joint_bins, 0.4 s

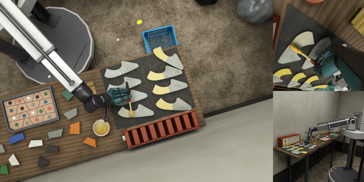R joints 22 74 154 37 -67 115, 729 -121 849, 74 59 -33, -39 -2 -92, 5, tips 14 36 122, 21 57 122, 4 55 123, -12 56 120, -27 53 107. Torso joints 698. Base. Camera 809 -178 2144, -4 8 -100, 90 44 0

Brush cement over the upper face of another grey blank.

146 126 107 129 120 112 0 128 128 128 128 128 128 128 128 128 128 128 128 128 128 128 128 128 128 128
